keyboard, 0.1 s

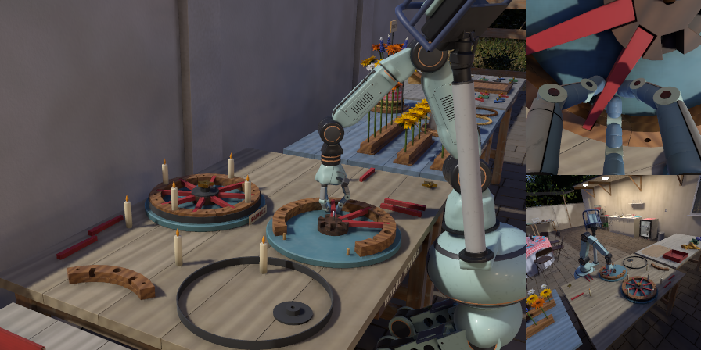R 219 703 1641, 5 100 0, -99 5 15, 14, tips 0 -19 147, 9 7 144, -11 8 144. Base. Camera 753, 0 34 94, 100 -1 0

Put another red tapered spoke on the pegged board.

> z7 thumb 0 -2 0 index 2 1 0 middle -2 1 0
